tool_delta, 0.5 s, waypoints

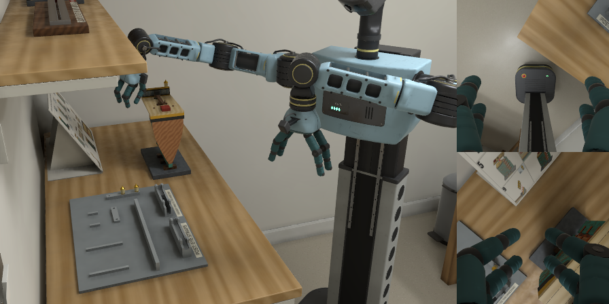R -347 541 1635, -29 94 19, 50 -1 86, 27, tips 19 -22 131, 19 21 131, -19 21 131, -19 -21 131. L 166 512 1078, 0 100 0, -79 0 61, 112, tips 19 66 131, 19 -66 131, -19 -66 131, -19 66 131. Base. Camera 822, 0 41 91, 100 1 0

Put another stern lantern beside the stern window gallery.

R405357603528508435501t500499500i500500500m500501500 L499500500 B500500500
